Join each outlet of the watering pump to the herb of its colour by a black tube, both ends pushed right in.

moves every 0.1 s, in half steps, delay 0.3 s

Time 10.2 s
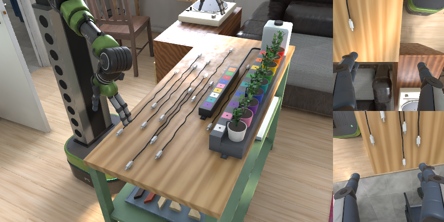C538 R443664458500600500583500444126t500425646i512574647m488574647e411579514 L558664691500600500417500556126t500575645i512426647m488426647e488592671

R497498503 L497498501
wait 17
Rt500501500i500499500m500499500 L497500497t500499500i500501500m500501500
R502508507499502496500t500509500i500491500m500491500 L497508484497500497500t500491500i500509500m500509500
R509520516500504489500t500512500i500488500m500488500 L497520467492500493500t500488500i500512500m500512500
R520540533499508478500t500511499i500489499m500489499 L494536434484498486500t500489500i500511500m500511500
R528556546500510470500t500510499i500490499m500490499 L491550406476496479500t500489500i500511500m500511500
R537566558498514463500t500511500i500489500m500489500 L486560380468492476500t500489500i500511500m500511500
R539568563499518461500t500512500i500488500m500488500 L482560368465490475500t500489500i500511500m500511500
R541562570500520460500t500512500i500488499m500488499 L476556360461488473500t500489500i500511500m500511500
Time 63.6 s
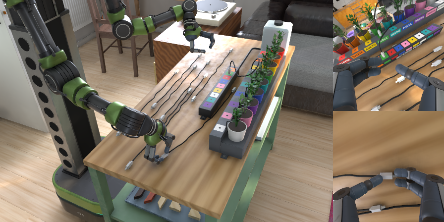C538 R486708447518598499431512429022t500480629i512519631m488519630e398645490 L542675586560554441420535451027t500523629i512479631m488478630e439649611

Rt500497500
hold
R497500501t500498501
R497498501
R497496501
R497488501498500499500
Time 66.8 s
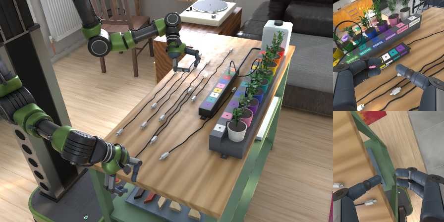C538 R459698405525596492430512430027t500477630i512521631m488522630e368647455 L520674542559554440420535452027t500523629i512479631m488478630e418649569

hold
R496500494501500498500
R495500496
hold
hold
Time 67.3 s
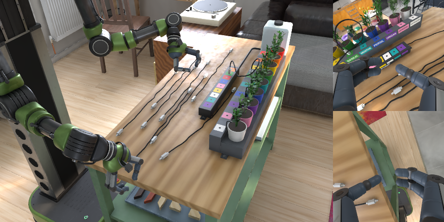C538 R460697407525596491430511430027t500477630i512521631m488522630e368647455 L521675543559554440419535452027t500523629i512479631m488478630e418649570

hold
R504500506497494501500 L497504497505504498500
R511500510493484502500 L494508487512508496500
R524502521485468505500 L490518475524516492500
R535504532478454507500 L484526467534524487500
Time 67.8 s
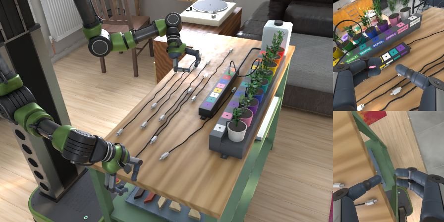C538 R460697407525596491431511429027t500477630i512521631m488522630e368647455 L521675543559554440419536453027t500523629i512479631m488478630e418649570

R545502542474444508500 L482530462544530484500
R548502549474438508500 L480530461547534483500
R551500554474434508500 L479528463549536482500
R551498559476432508500 L479526465549538482500
R550496563476430508500 L478522467550538480500
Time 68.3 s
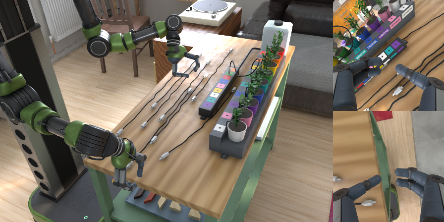C538 R468698413525596485458496409027t500477630i512521631m488522630e374646454 L518681536554564445417552479027t500523629i512479631m488478630e418649568

R548494566478430507500 L479518469550540480500
R546494572480430508500 L480512474550540480500
R545492576481430506500 L480506474550540480500
R541490581483428507500 L481502476548538479500
R540488583485428507500 L480496478548538479500
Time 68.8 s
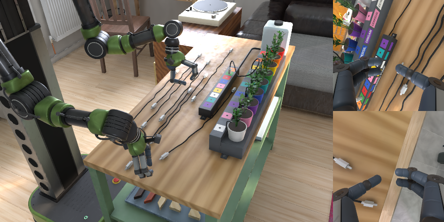C538 R477698424528594482499481402027t500477630i512521631m488522630e383643455 L515685531550573454423562516027t500523629i512479631m488478630e417650565

R537488588486428510500 L481492481548538479500
R535490587488430510500 L481488481547538481500
R531500579493438514500 L485486484542534483500
R528512565498450523500 L488484487534526487500
R521526543505468534500 L491488490522518491500
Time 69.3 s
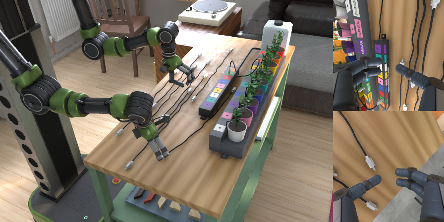C538 R485696443531594486550472418027t500477630i512521631m488522630e392640458 L511685526550580467443559558027t500523629i512479631m488478630e415650563

R513536524509482541500 L496492494513510494500
R503532510509492539500
R494520504507496532500 L498498499
R490508503
R491502501503500510500
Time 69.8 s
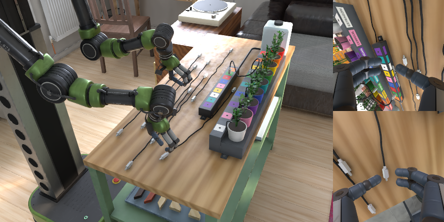C538 R489701450513599493569486429027t500477630i512521631m488522630e410628458 L510683525551582473453553571027t500523629i512479631m488478630e414650562

hold
hold
hold
hold
R496510499
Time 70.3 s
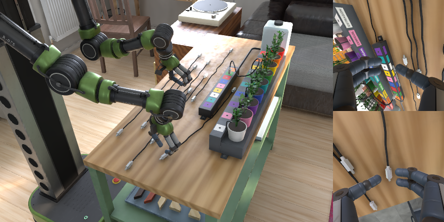C538 R488703450504600495570494429027t500477630i512521631m488522630e416623457 L510683525551582473453553571027t500523629i512479631m488478630e414650562

R492520497
R493530495
R493532495
R494528498
R496522499t500505500i500496500m500496501
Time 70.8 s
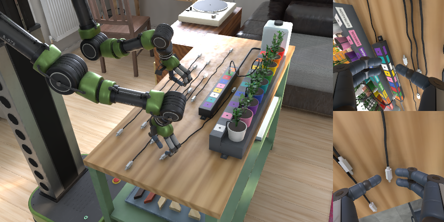C538 R487706450504600495570494429027t500477630i512521631m488522630e416622457 L510683525551582473453553571027t500523629i512479631m488478630e414650562

R496514499i500495500
Rt500505500i500495500m500495500
R496502501t500505500i500495500m500494500
R497500501t500505500i500495500m500494500
Rt500505500i500495500m500495500
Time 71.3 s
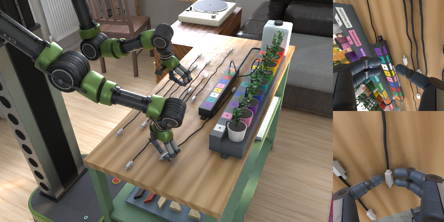C538 R487710449504600495570494429017t500483630i512516631m488518631e419620456 L510683525551582473453553571027t500523629i512479631m488478630e414650562

Rt500505500i500495500m500494500
Rt500502499i500499499m500498499
Rt500503497i500498498m500497498
hold
Rt500505497i500496498m500496498
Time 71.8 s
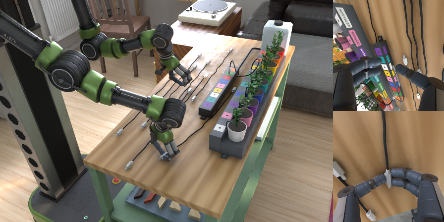C538 R487710449504600495570494429009t500487630i512512631m488513632e419619456 L510683525551582473453553571027t500523629i512479631m488478630e414650562

Ri500496499
hold
hold
hold
R496498501
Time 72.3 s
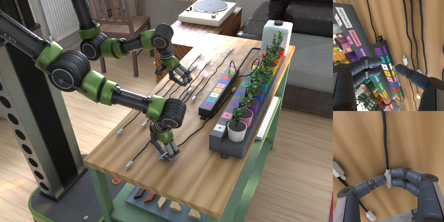C538 R487710449504600496570494429008t500487629i512512631m488512631e419619456 L510683525551582473453553571027t500523629i512479631m488478630e414650562

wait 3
R497490501t500503499i500496498 L497498501
R497482501 L499500502
R495474496
R489470490499502496500
R472480471497504490500t500505498i500495498 L497498501
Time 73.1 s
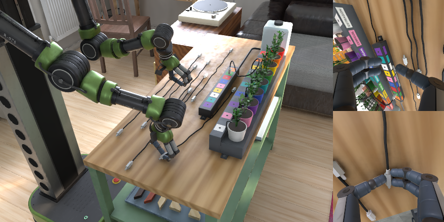C538 R487710449504600496570494429008t500487629i512512631m488512631e418620456 L510683525551582473453553571027t500523629i512479631m488478630e414650562

R452496455495506485500
R432508441490510480500t500506497i500495497m500495498
R416512438489512477500
R405508440487512476500t500507496i500494496
R397500444487512476500 L498498499
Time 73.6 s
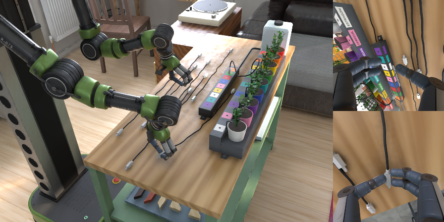C538 R483707445509599494568489428007t500488629i512512631m488512631e406631456 L511683525551582473453553571027t500523629i512479631m488478630e414650563

R394490453487512478500i500493496m500494497 L498498499
R391480461487512478500
R392472470486512480500t500508496i500492495m500493496
R392464474486512480500
R394456481487510483500
